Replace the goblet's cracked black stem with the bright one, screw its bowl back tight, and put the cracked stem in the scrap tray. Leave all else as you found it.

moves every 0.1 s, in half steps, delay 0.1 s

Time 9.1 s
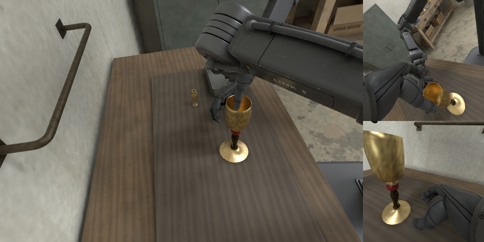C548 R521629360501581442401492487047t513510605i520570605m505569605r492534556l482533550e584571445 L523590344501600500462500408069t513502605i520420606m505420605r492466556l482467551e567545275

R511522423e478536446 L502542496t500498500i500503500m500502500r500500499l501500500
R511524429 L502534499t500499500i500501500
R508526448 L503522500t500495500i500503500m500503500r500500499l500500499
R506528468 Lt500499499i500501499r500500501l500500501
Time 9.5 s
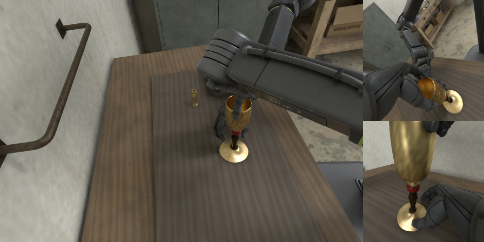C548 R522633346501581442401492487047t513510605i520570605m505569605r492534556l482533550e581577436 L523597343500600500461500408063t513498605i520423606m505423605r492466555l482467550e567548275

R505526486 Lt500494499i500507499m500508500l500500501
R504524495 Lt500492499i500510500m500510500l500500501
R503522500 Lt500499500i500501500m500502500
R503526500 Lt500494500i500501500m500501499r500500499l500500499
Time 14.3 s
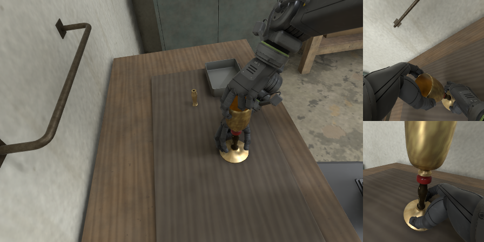C548 R523638344500581441401491487047t519510604i520565605m508574604r491535551l482534546e582581434 L523598344500600500595500530057t513493605i521423605m505424605r492466552l482467547e572518289

Rt494504500 L499500498503636500500t500504500i500499500m500499500r500500501l500500501
Rt494503500i500502500m497494501r500500501 L500500497502636499500i500502500m500501500r500500502
Rt494502500l500500501 L500502497502630499500l500500501
Rm497495500r500499502 L499498498503620500500i499502500r500500502l501500501e504558434
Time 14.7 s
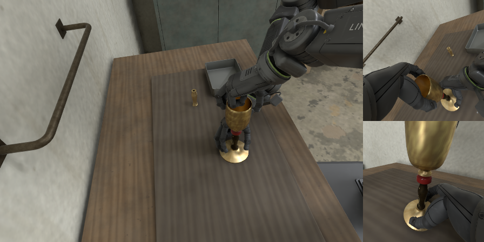C548 R523638344500581441401491487048t519510604i520567605m508573605r492535550l482534546e582582434 L524598344501600499591499458061t513496605i521423605m505423605r492466554l482467548e573522274

Ri500501500l501500502 L496498501504614502500t499501500e494602439
Rr500500501 L494498499503618500500m501501500l500500501e482636461
Rt494504500i500499500m497494501 L496502495502626499500t499498500i500502500m501502500l500500501
Rt494506500i500498500m497493501l500500499 L499502496503630498500t500494500i500503500m500503500
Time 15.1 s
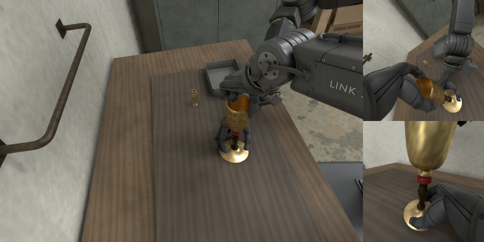C548 R523638344500581441401491487048t519510604i520568605m508573604r492534552l482533548e582581434 L523597344499600498531498405060t512497605i520424605m505424605r492466555l482467549e572543263

Rt494508500m497492501r500500498l500500498 L500500500503628498500t500499500i500502500m500502500
Rt494507500 L501500502504602499500t500499500
Rt494505500m497493500 L501500502503568500500t500492500i500505500m500505500r500500499e480510556
Rt494504500i500501500m497494500 L501500502502520499500t501481499i500510500m500509499r500500498l500500498
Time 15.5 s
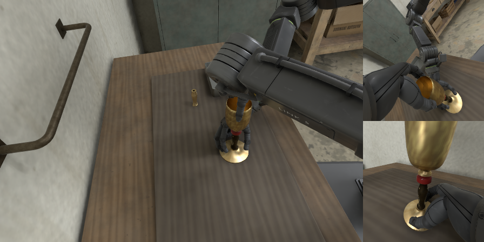C548 R523638344500581441401491487047t519510605i520566605m508573605r492534550l482533546e582582434 L523597344500600501467500406055t514495605i520427605m505427605r492466555l482467550e567552273

Rt494503500i500502500 L500500500500480500500t501471495i499514499m500513498r500500497l501500498
Rt494502500m497495501r500500501l500500501 L498502501497436500500t501469494i499512499m500512497e517476457
Rr500500502 L500502503497402500500t501467493i499514498m499515497r500500498l501500498
Rt494506500i500499500m497493501r500500501 L500500503500382500500t501469493r500500498
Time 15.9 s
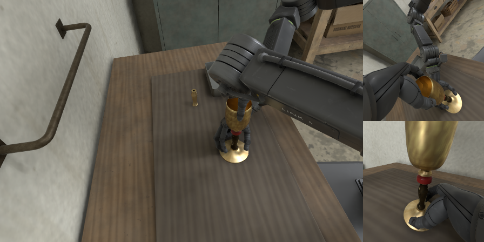C548 R523638344500581441401491487049t519509605i520568605m508574604r492534551l482533546e582582434 L523597343500600499496499400048t514492605i520432605m505430605r492466552l483467547e569548267

Rt494510499i500497500m497491500r500501499l500501499 L500500500503378500500t501474495i499511499m500512498r500500498l500500498e529418462
Rr500500498l501501498 L500500500503380500500t501480497i499508499m500509499r500500498l500500498
Rt494508499m497491500r500500498 L500502500502384499500t501486498i499506499m500507499r500500498
Rt494506500i500501500m497492501r500500498l500500498 L500502500502384499500t501491499i499504499m500505499r500500498l500500498e500448530
